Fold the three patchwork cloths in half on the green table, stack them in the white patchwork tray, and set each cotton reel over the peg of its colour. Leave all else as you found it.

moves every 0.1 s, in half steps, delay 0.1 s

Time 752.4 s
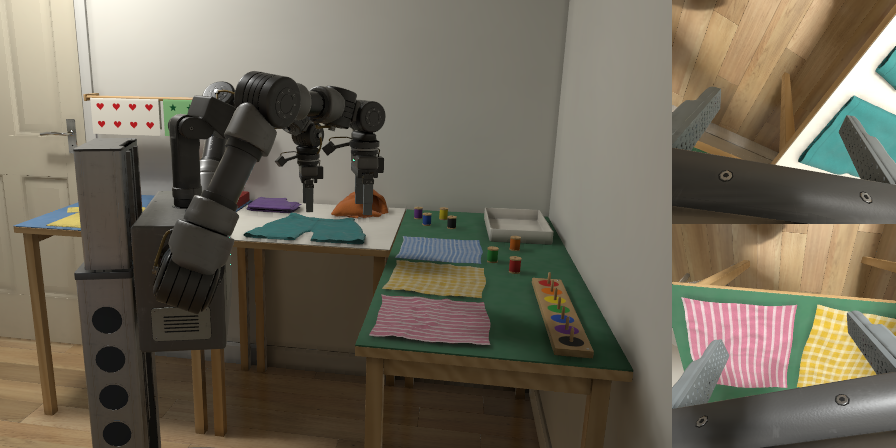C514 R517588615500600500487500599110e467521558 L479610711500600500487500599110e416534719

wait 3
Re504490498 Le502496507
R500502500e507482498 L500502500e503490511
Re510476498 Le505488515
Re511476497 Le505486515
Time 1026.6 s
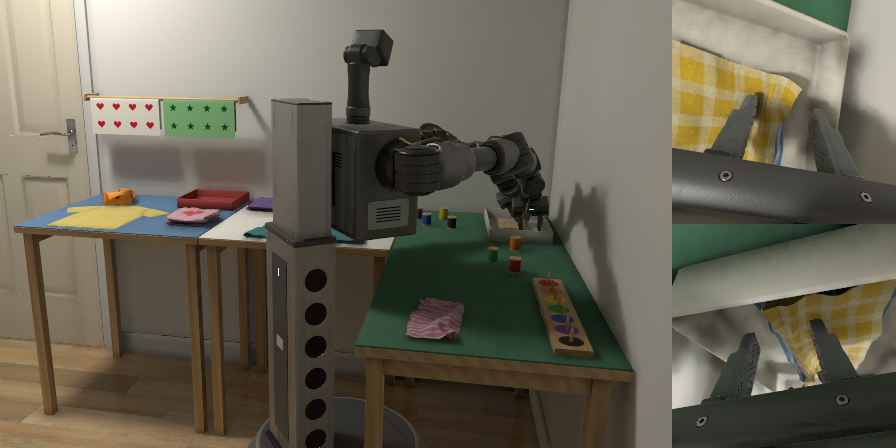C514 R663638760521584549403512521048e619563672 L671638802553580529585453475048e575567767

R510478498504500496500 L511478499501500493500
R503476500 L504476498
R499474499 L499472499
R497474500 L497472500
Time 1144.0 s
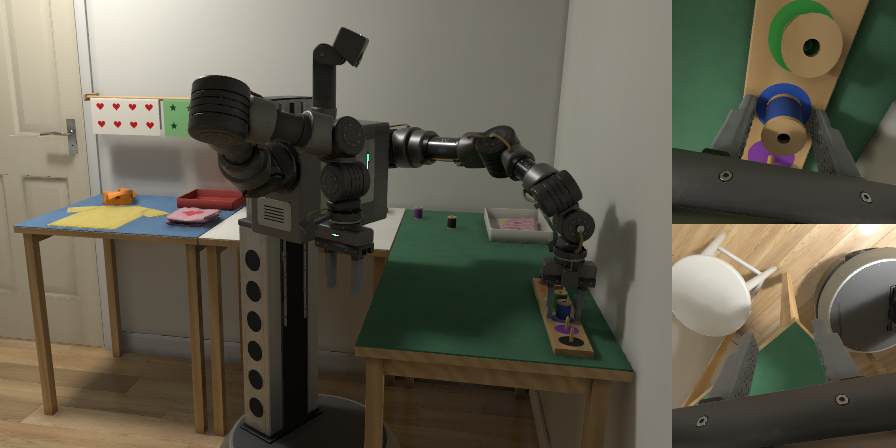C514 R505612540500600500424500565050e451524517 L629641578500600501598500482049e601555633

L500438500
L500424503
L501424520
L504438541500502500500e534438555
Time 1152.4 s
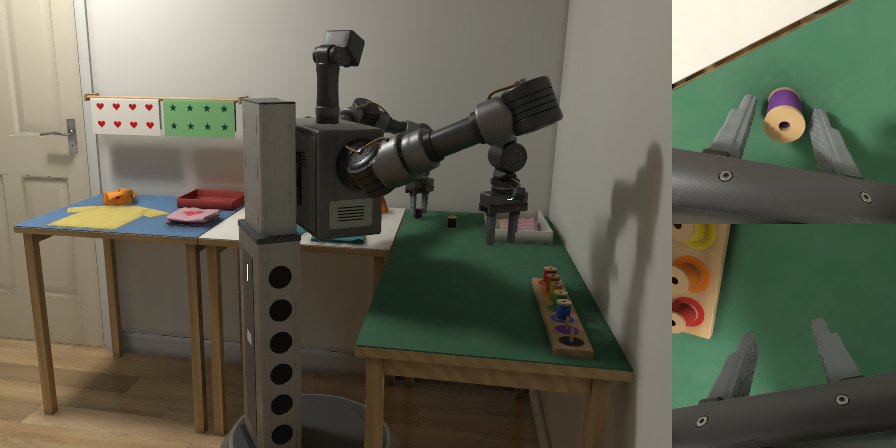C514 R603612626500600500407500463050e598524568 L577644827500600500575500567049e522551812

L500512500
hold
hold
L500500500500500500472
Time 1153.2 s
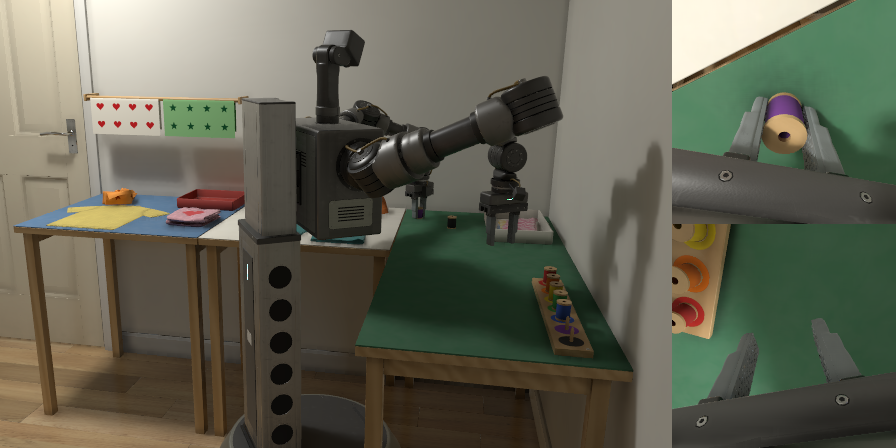C514 R603612626500600500407500463050e598524568 L577645828500600500575500567031e522552812

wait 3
L499482499
L499462499
L500436500
L501422499
L504418490
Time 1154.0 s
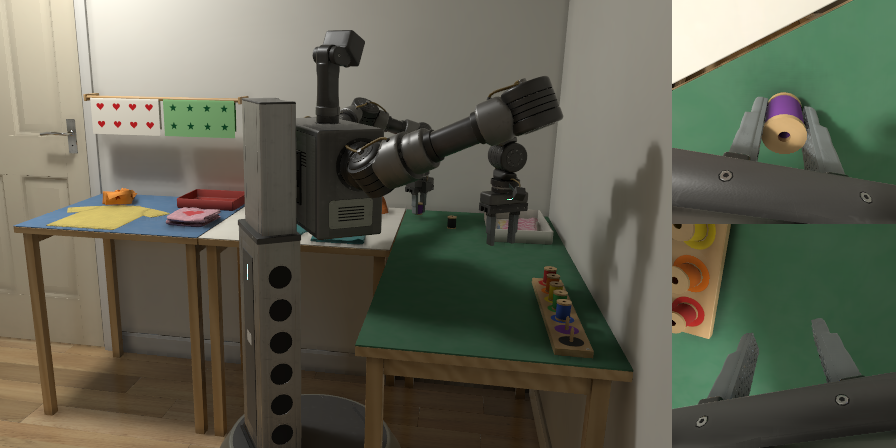C514 R603612626500600500407500463050e598524568 L577639827500600500575500567031e521548812

L508426475
L520448453500494500500
L529472435500490500500
L534490423500488500500
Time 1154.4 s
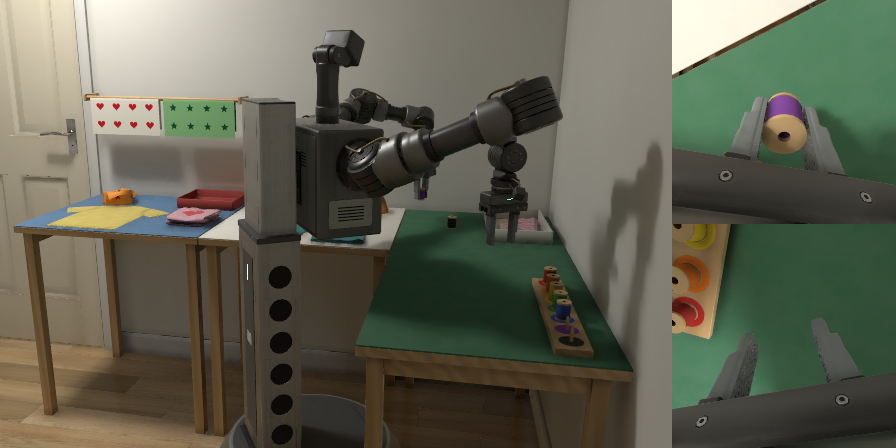C514 R603612626500600500407500463050e598524568 L580625822501600500573499568031e522540810

L534498420499490501500
L534498420499490501500e533492475
L535498421500490500500e535482470
L536498420500490500500e538482467
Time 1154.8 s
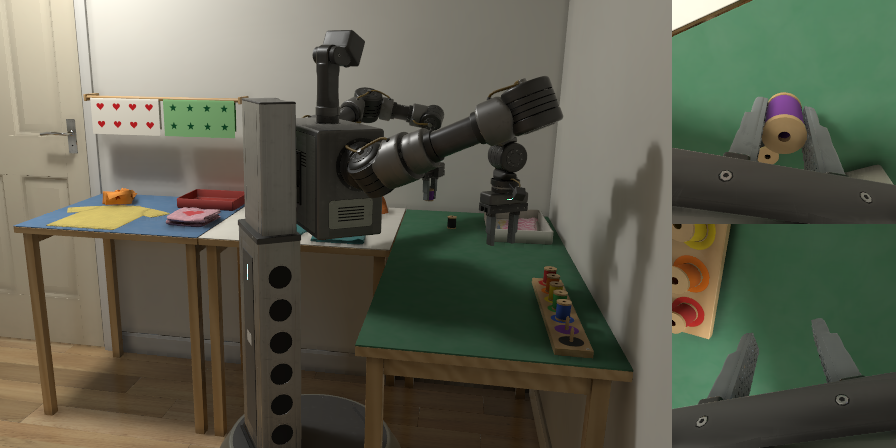C514 R603612626500600500407500463050e598524568 L586624807500600500568500573031e528539805

L535498419500490500500e536490468
L534500420499490499500e538498469
L534500420499490499500
L534498420500492500500
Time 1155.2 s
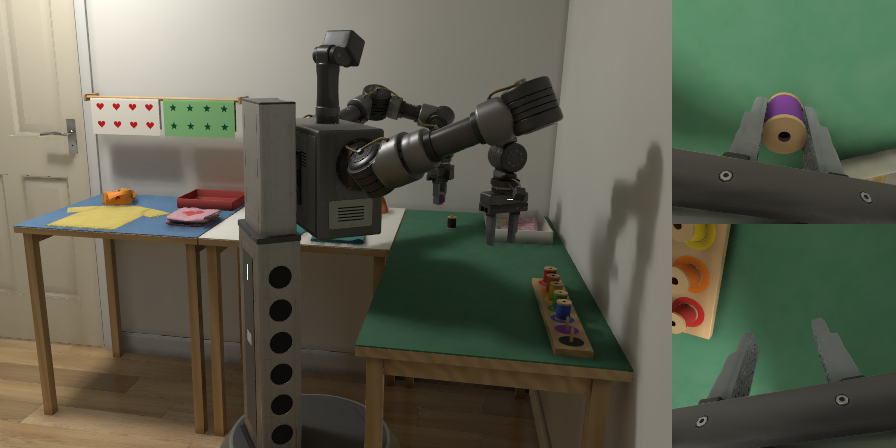C514 R603612626500600500407500463050e598524568 L593624791500600500563500578031e535537799

L534498420500492500500e543496458
L534500420500490500500e541484451
L534500420499490499500
L535498421499490499500
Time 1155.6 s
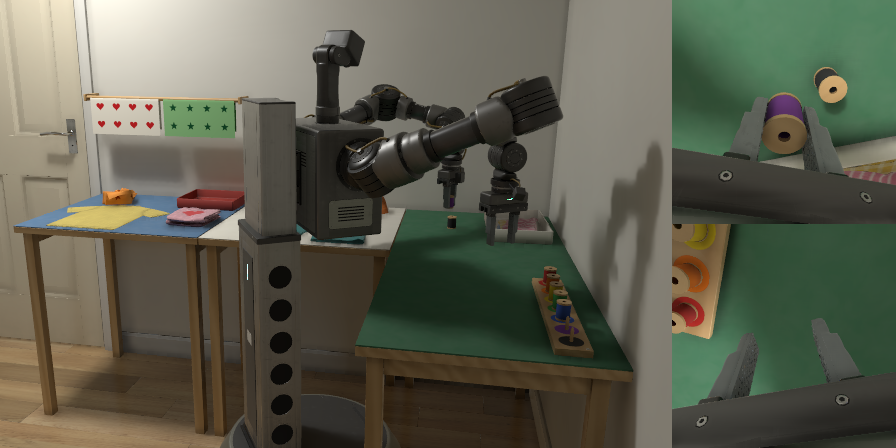C514 R603612626500600500407500463050e598524568 L599624776500600500558500582031e543536790

L535498421500490500500
L535498421500490500500
L532500422500492500500
L527498436499492499500
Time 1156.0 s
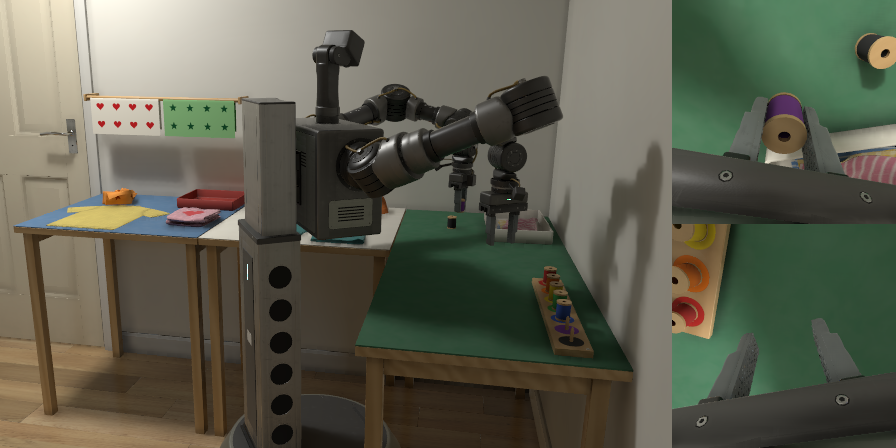C514 R603612626500600500407500463050e598524568 L605624761500600500553500585031e551537780

L519500455
L510500477
hold
hold
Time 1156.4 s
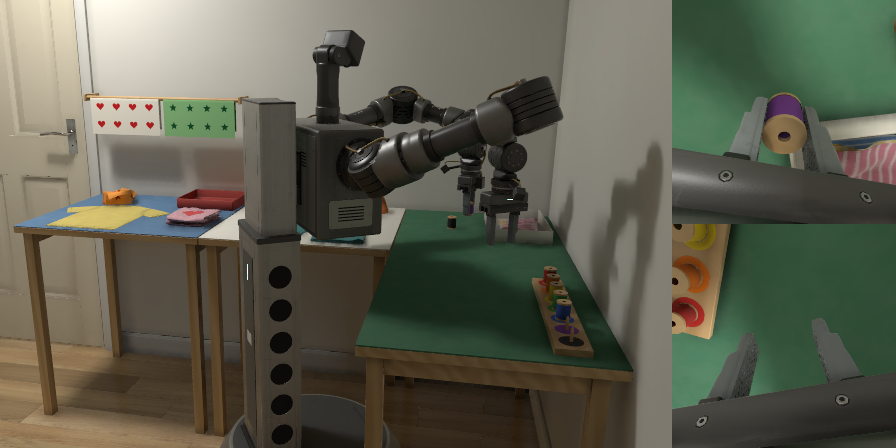C514 R603612626500600500407500463050e598524568 L609623753501600500550500587031e554538776

hold
B500500498
B500500493
B500500484
L500498500501500501500 B500500475
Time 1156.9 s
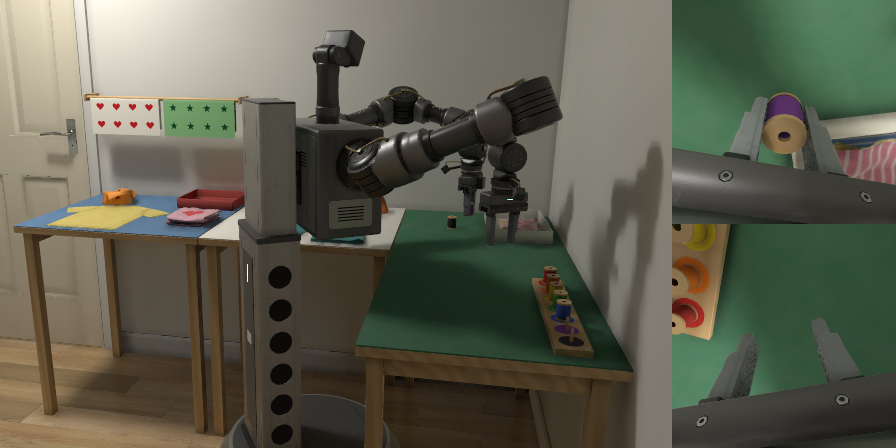C514 R603612625500600500407500464050e596524566 L610624751501600499551500586031e556538775

R500500497 L500498497 B500500466
L501498496 B500500459
B500500451
R499500499 B500500444
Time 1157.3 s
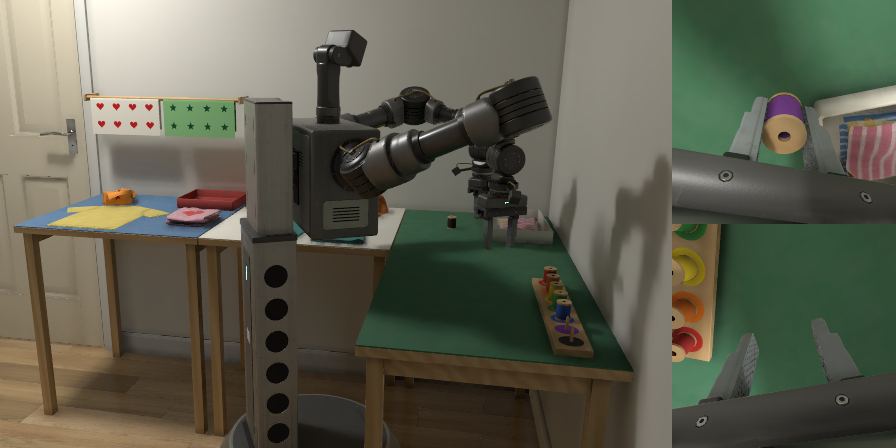C514 R598612612500600500404500474050e584524553 L618623737500600500560500580031e568538765

B500500437
L500500497 B500500432
R499500499 B500500426
B500500423
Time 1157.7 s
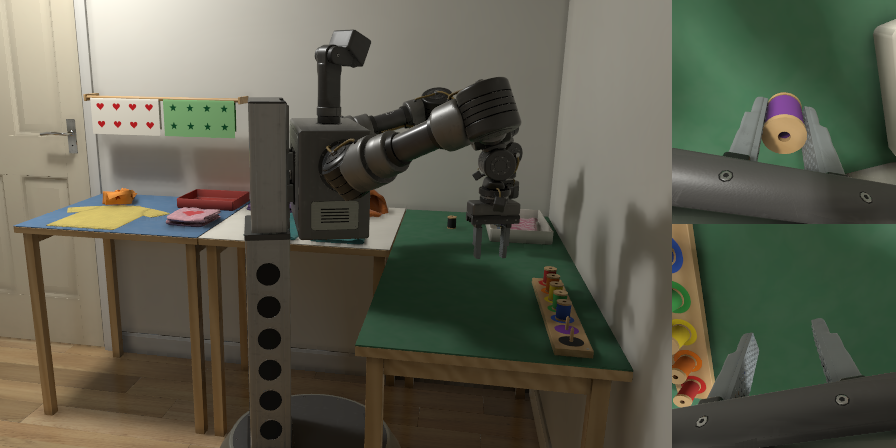C514 R586612591500600500400500492050e560524536 L629624711500600500574500568031e586538746

B500500419
R499498499 L500498500 B500500418
B500500415
B500500413
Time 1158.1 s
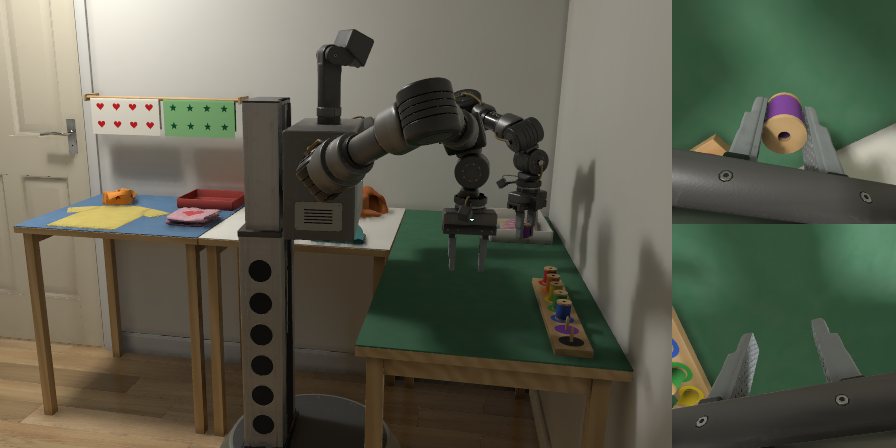C514 R566612569500600500401500516050e527524521 L636624675500600500587500549031e603538719

B500500414
B500500413
B500500416
B500500419
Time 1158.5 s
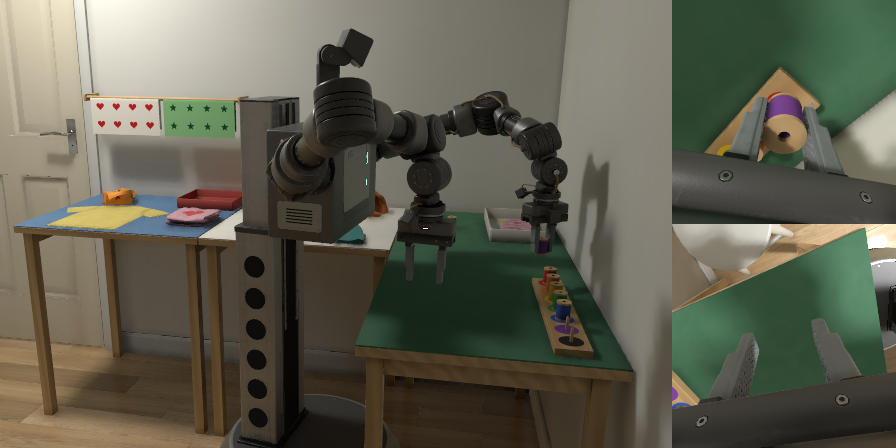C514 R543612553500600500407500537050e499524515 L635623641500600500596500528031e611538695

B500500423
B500500427
B500500433
B500500439
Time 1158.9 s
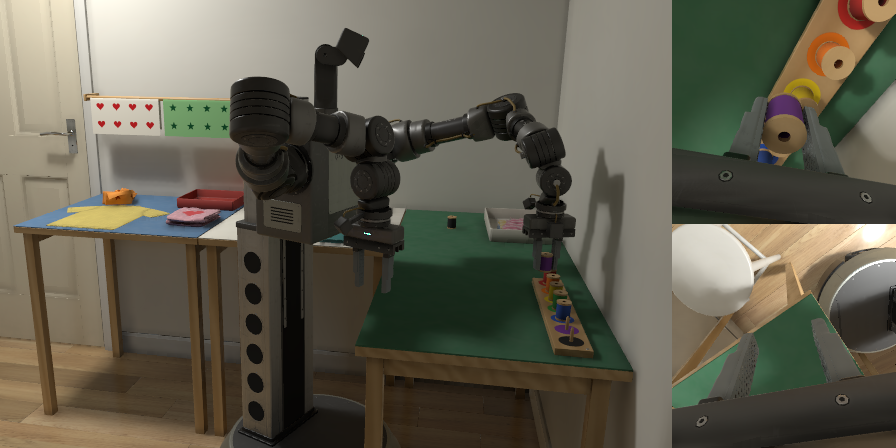C514 R513612541500600500419500559050e458524516 L624623603500600500600500503031e614538659

R501500501 B500500444
B500500451
R501500501 L500500503 B500500459
B500500467
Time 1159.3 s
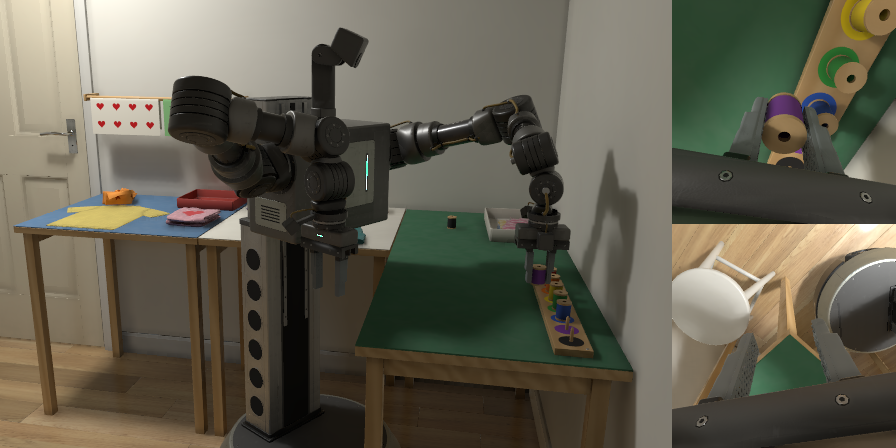C514 R496612538500600500428500570050e441524520 L614623584500600500599500489031e613538644

B500500475
L501500501 B500500484
R503500500 L503500503 B500500492
hold
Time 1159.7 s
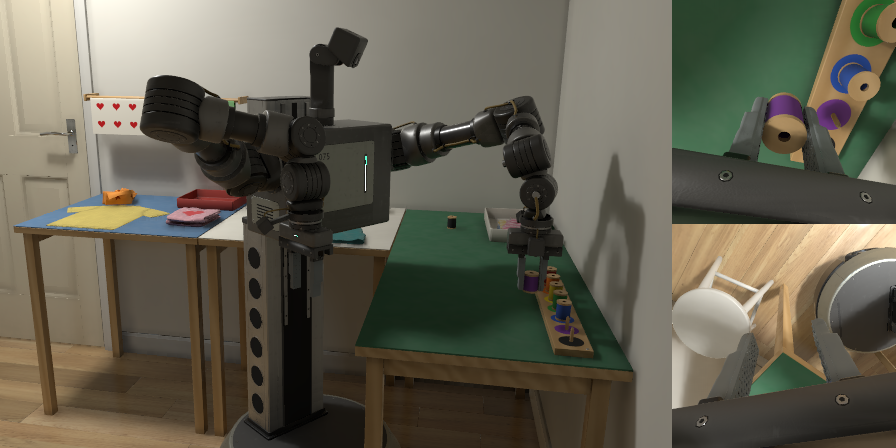C514 R486612538500600500434500575050e429524524 L607623574500600500598500481031e611538633

hold
hold
hold
L510500495
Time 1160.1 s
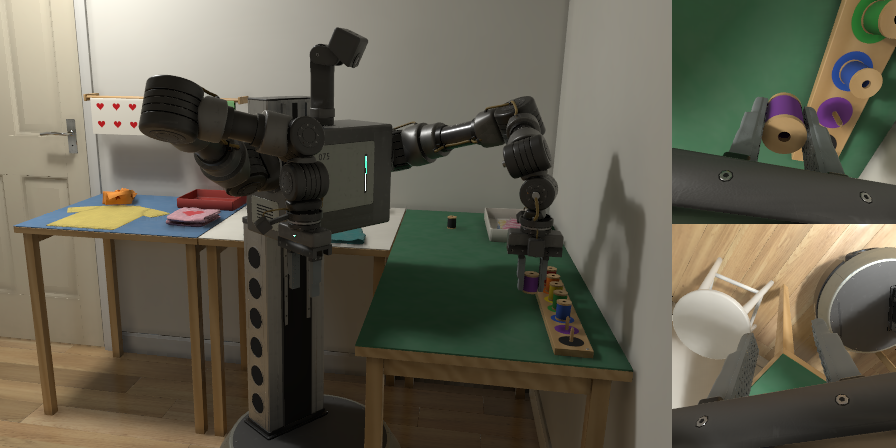C514 R486612538500600500434500575050e429524524 L607623574500600500598500481031e611538633

L522502487e490496491
L537504479
L545504473
L549506472500498500500
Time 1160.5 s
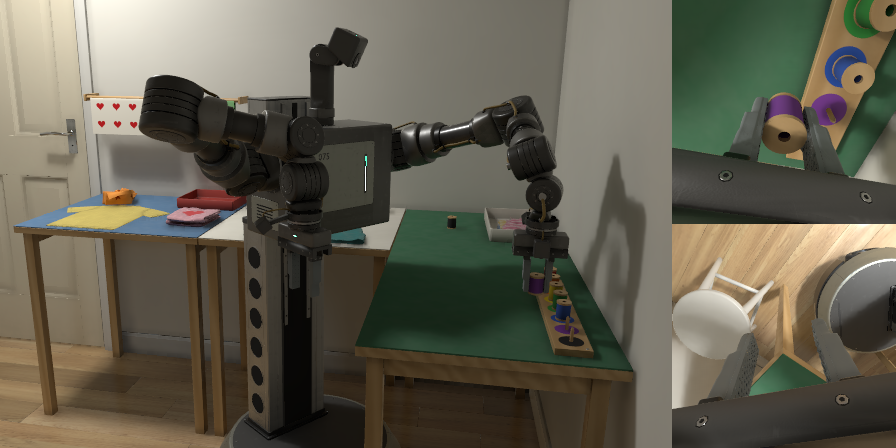C514 R486612538500600500434500575050e430524524 L612624572500600500598500481031e608538630

L551508470
L549514472
L548516473
L536520481
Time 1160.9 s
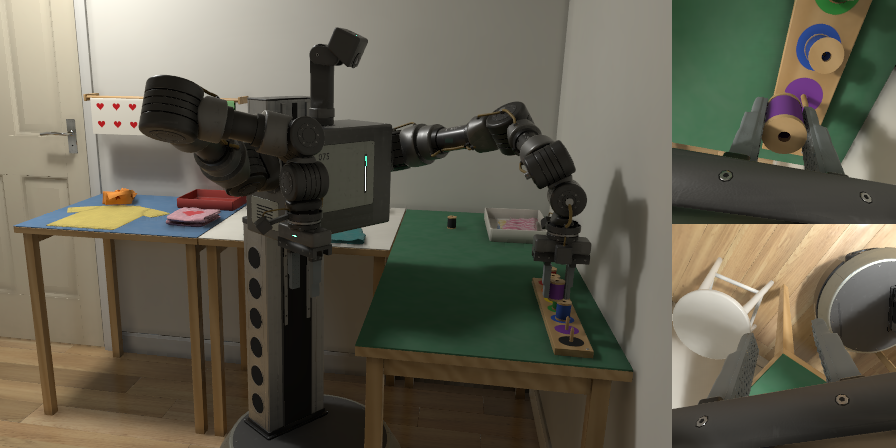C514 R486612538500600500434500575050e430524524 L622626566499600500598501482031e603544623

L523518486
hold
L504504498
hold
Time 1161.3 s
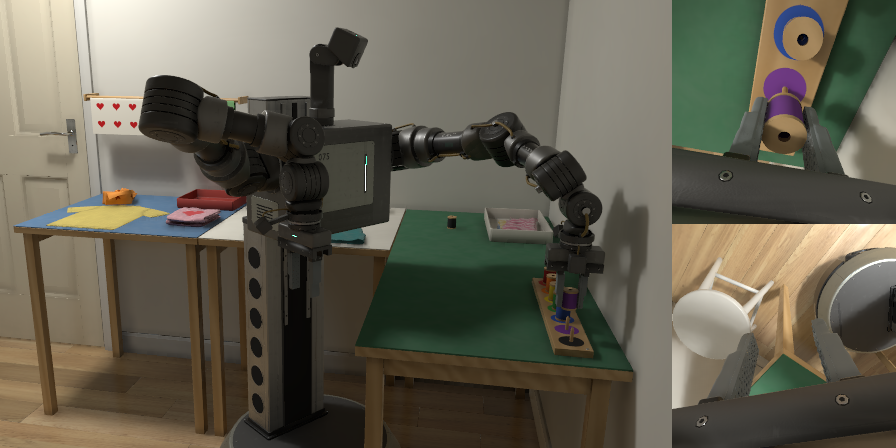C514 R486612538500600500434500575050e430524524 L626629564500600500598500482031e600547620

hold
L500502500
L500504500
L500508500
L500510500
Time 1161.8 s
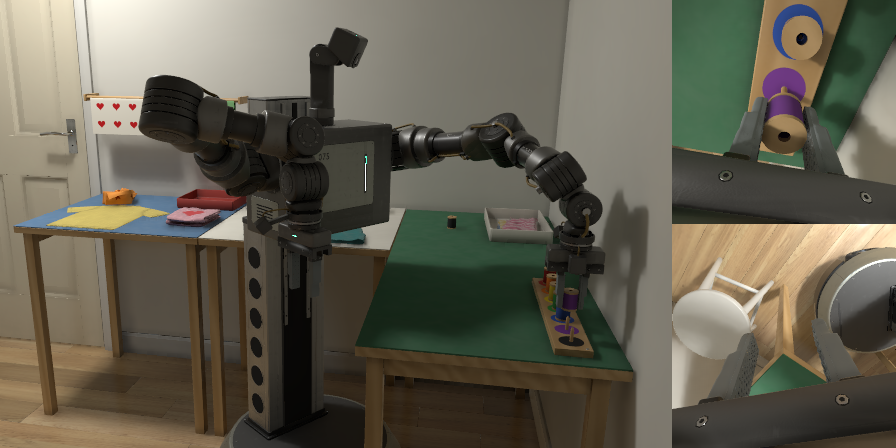C514 R486612538500600500434500575050e429524524 L626629564500600500598500482031e600548620

L500512500
L500512500
L500514500
L500512500
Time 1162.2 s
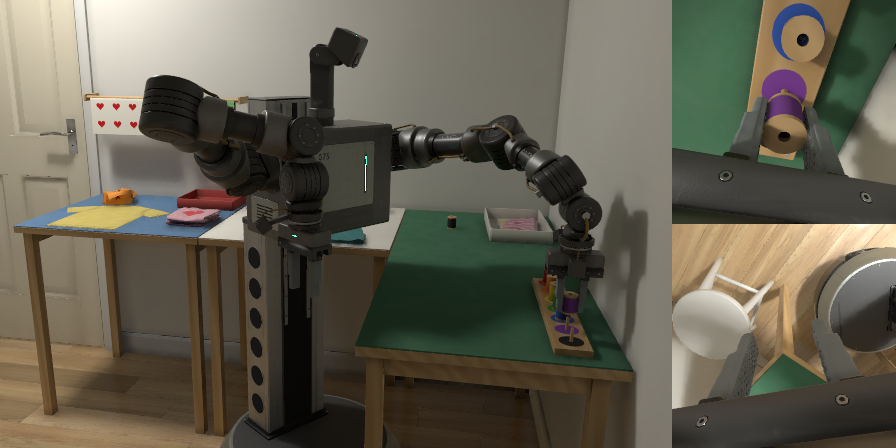C514 R486612538500600500434500575050e429524524 L626632563500600500598500482031e600549620

L501512501
L500512500
L500514500
L500514500
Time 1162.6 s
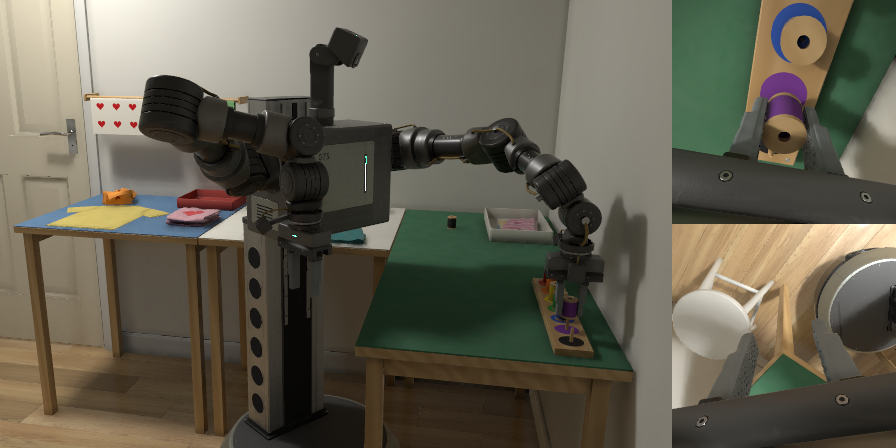C514 R486612538500600500434500575050e429524524 L626634564500600500598500482031e601551620

L500512500
L499512501
L499512501
L499514501
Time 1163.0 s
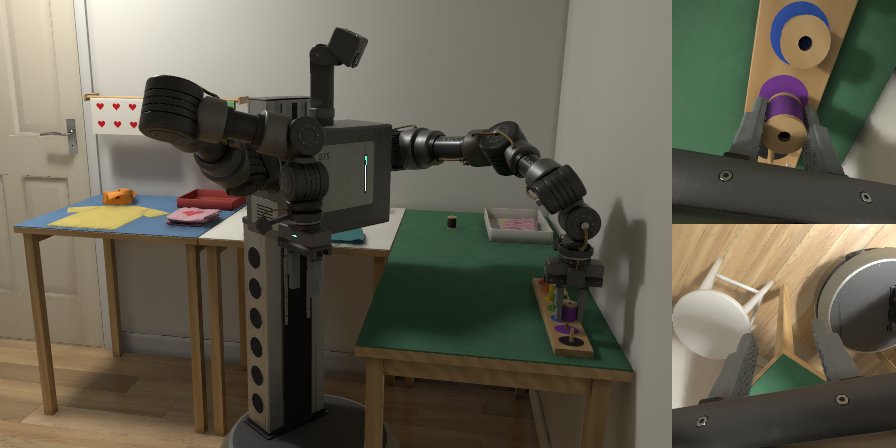C514 R486612538500600500434500575050e429524524 L626637563500600500598500482031e601553620

L500512500
L501512501
L501512501
L500514500
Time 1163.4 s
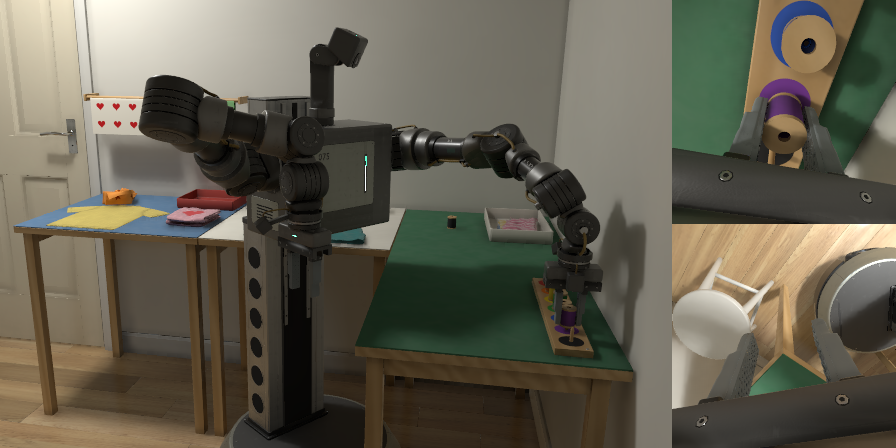C514 R486612538500600500434500575050e429524524 L626639563500600500598500482031e601554620

L500512500
L500510500
hold
hold
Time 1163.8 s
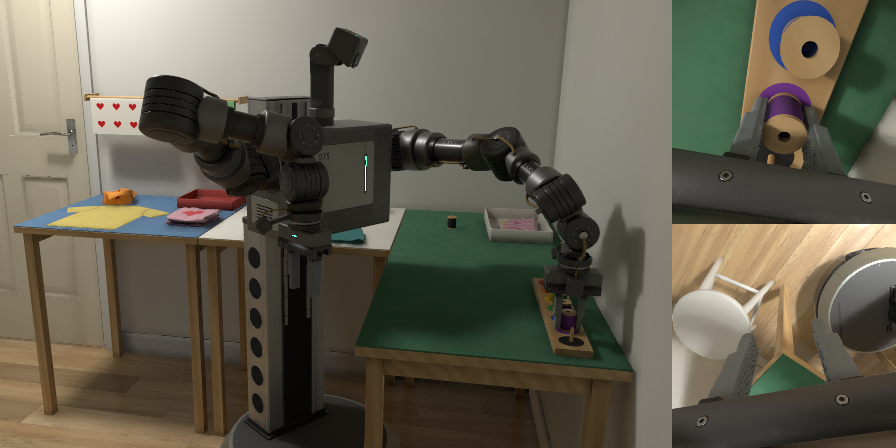C514 R486612538500600500434500575050e429524524 L626641564500600500598500482031e601555620

hold
L500502500500500500519
hold
hold
L501498499
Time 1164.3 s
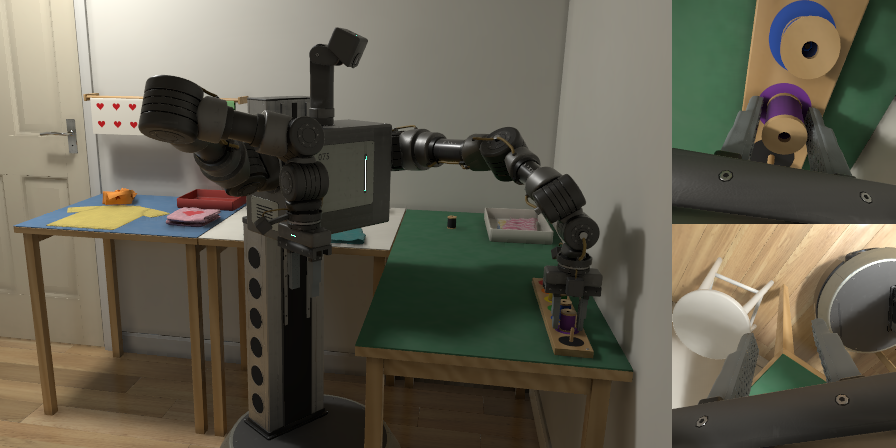C514 R486612538500600500434500575050e429524524 L626642564500600500598500482050e601556620

L500480500
L500460500
L500436500
L500422506
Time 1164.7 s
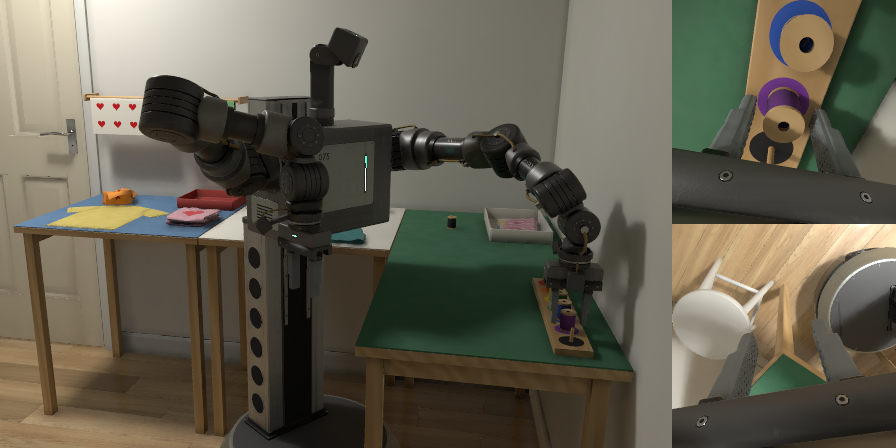C514 R486612538500600500434500575050e429524524 L626635564500600500598500482050e601552620

L501424523500502500500
L505438545500506500500e542432556
L511466569500510500500
L512486583499512501500
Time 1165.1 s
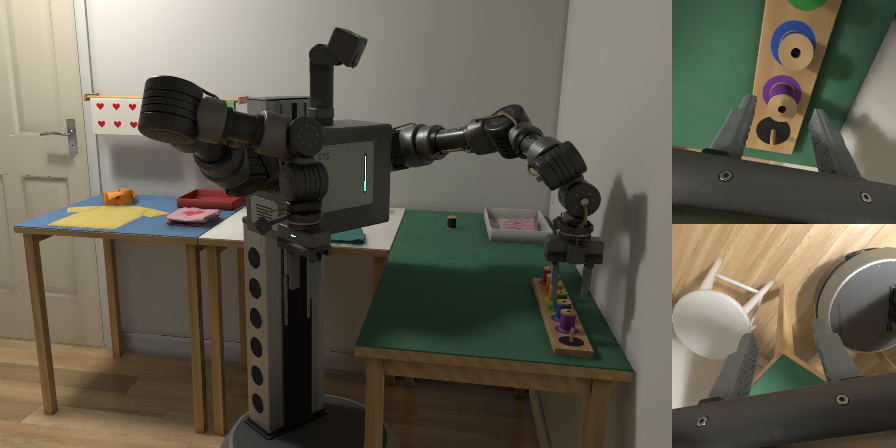C514 R486613537500600500434500575050e429524524 L627624569501600500598499479050e604543625

L509498589499514501500
L509500589500514503500
L509500589501514501500
L511502590501514501500
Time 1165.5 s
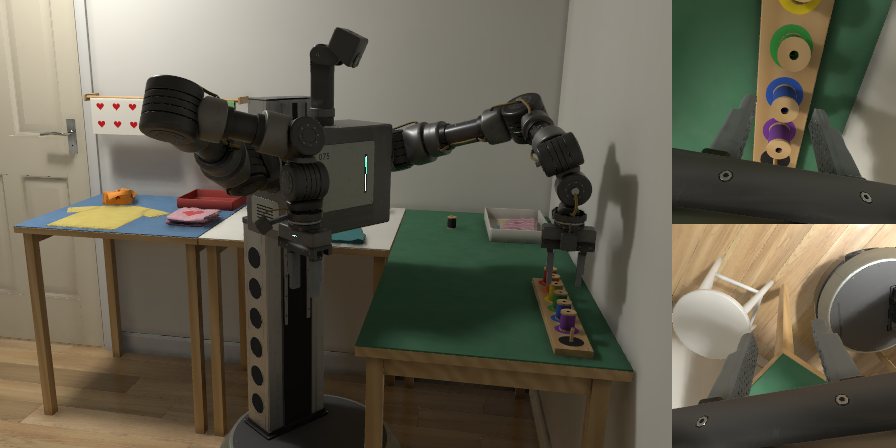C514 R486612538500600500434500575050e429524524 L629623587500600499595500470050e620536647

L511502590500514500500
L511500590500512500500e533486586
L511500590500512500500e528486583
L512500589501514501500
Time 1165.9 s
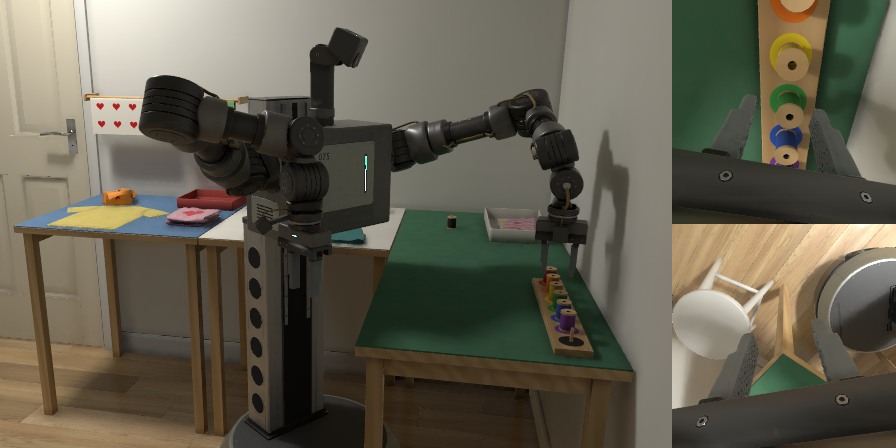C514 R486612538500600500434500575050e429524524 L631623604500600499592499462050e627533663

L511502590501514501500
L511504590501514501500
L511506590500510500500
L509506589
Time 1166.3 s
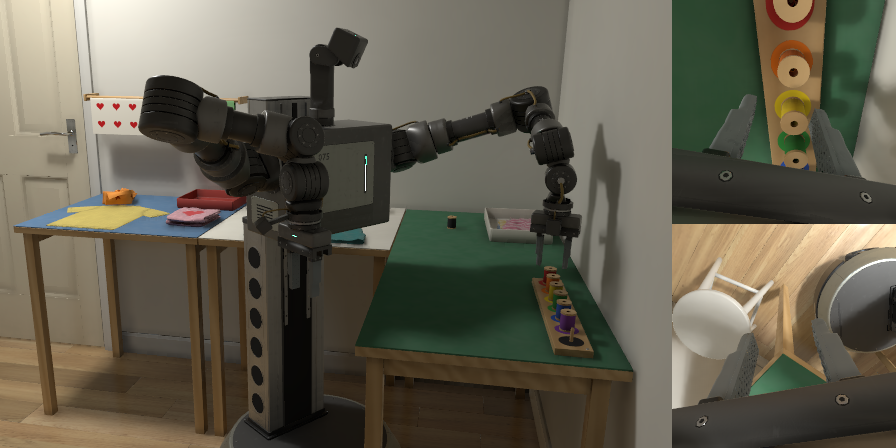C514 R486612538500600500434500575050e429524524 L634624621500600499589500454050e631533679

L509510589
L509512586e507510579
L510510570e502506564
L506506551
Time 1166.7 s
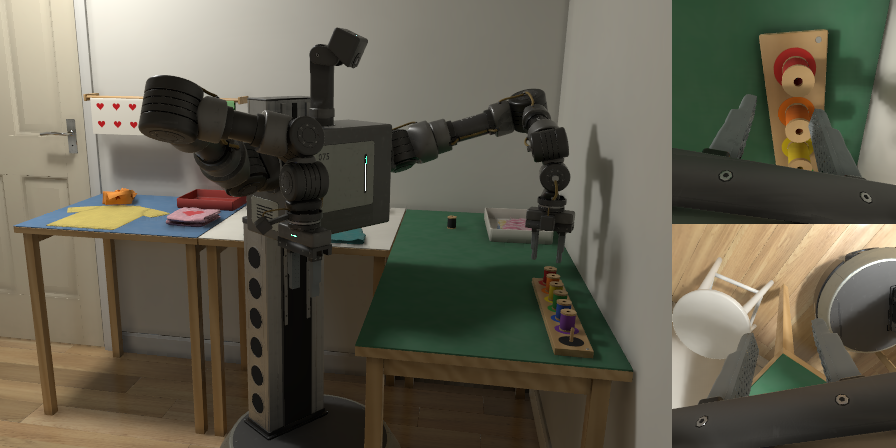C514 R486612538500600500434500575050e429524524 L636626636500600499588500453050e633535692

L503504527
L502502510
L501500501
hold
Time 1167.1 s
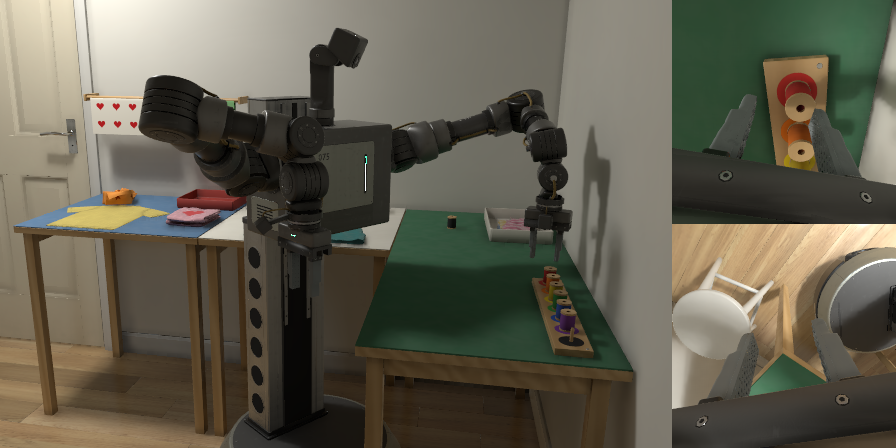C514 R486612538500600500434500575050e429524524 L636626641500600499588500453050e633536698

hold
B500500502
B500500509
B500500519
B500500530
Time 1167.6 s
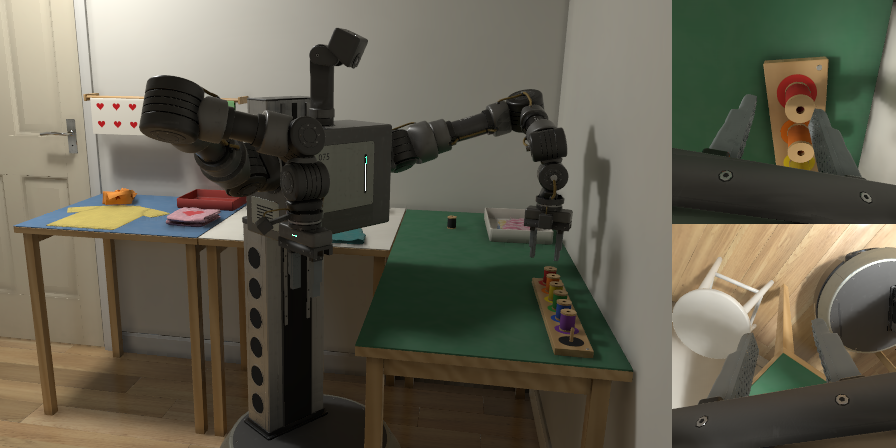C514 R488613538500600500433500574050e433524522 L637626643500600499589500455050e632536702

R503498503 B500500540
L502500504 B500500550
R503500500 B500500558
L500500503 B500500564
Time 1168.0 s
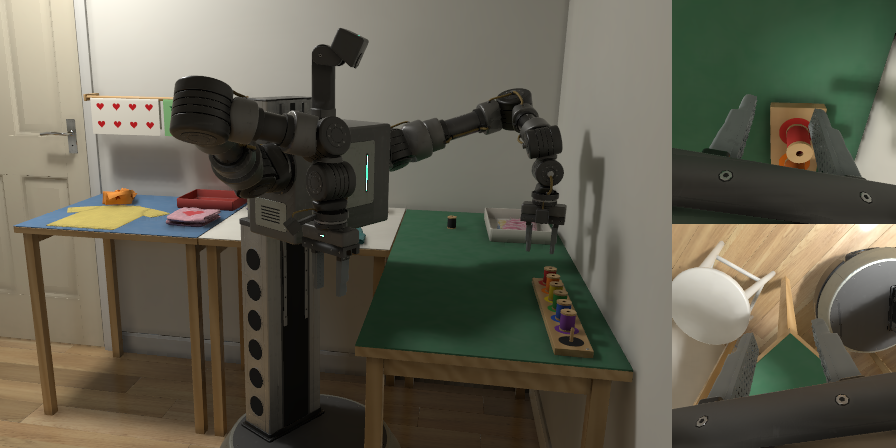C514 R501612539500600500426500567050e447524518 L638626659500600499593500464050e628536716

R501500501 L499500501 B500500570
L499500501 B500500577
B500500580
B500500583
